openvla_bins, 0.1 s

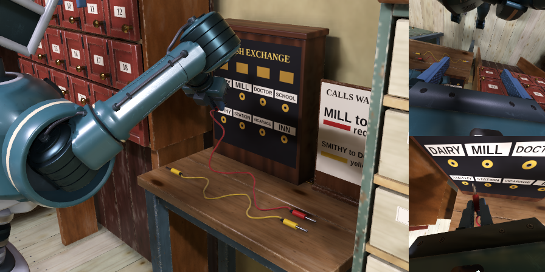R 37 -85 1246, 36 43 83, 88 15 -46, 13. L -314 -314 1042, 3 93 37, -66 -26 70, 110. Base. Camera 594, -3 -93 -37

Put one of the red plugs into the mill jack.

131 125 127 129 141 133 0 128 128 128 128 128 128 255 128 128 128
